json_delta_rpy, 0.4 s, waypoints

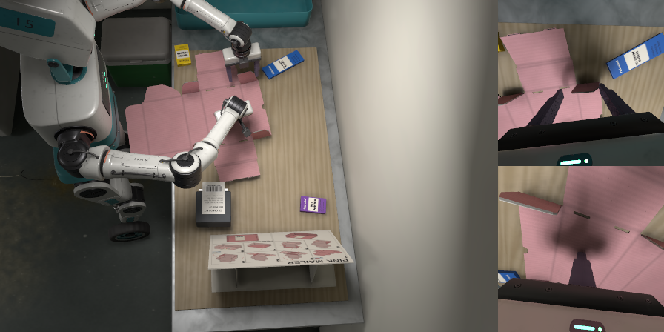R 532 -40 30, 0 31 -95, -98 -17 -6, 0. L 608 108 81, 7 0 -100, 100 0 7, 89. Base. Camera 380 -797 1616, 11 33 -94, 98 -20 4

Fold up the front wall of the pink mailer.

{"right": {"position": {"x": 0.1, "y": 0.2, "z": -11.9}, "rotation": {"roll": 0.0, "pitch": 0.1, "yaw": 0.0}}, "left": {"position": {"x": -41.2, "y": -1.7, "z": 10.0}, "rotation": {"roll": 0.1, "pitch": -0.4, "yaw": 0.0}, "grip": 0.69}, "base": {"forward": -0.1, "left": 0.0, "turn_left": 0.0}}
